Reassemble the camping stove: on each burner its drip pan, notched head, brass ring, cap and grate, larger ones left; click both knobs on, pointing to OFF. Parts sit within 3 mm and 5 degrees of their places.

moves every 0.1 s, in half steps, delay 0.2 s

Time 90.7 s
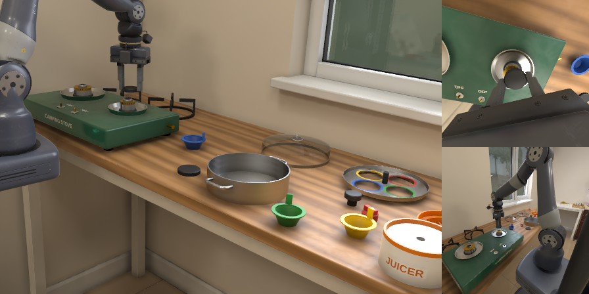C519 R437590635501600500598499480046e389483584

R496522498
R498516499
R501512498
R501506498
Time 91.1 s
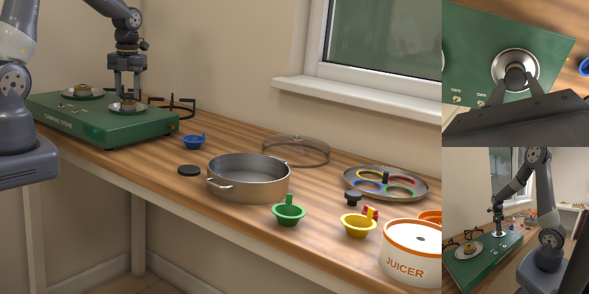C519 R435596635500600500598500480046e391484586

hold
hold
R501500498500500500514
hold
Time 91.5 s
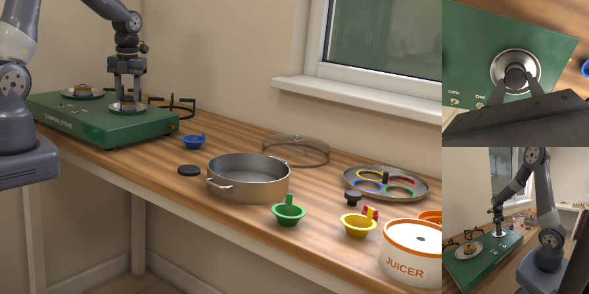C519 R435597635501600500598499480046e391484586

hold
hold
R499490497
R499476497
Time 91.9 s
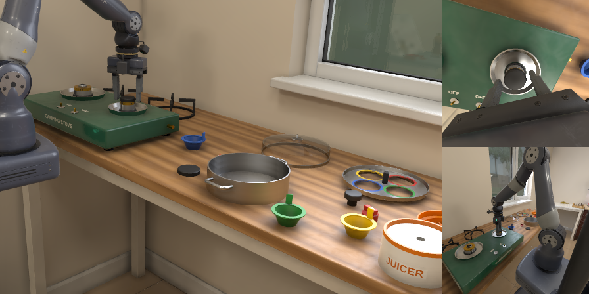C519 R435597635501600500598499480060e391484586

R507466488500500500513
R523464466500498500500
R537474442500494500500
R550490423499492502500
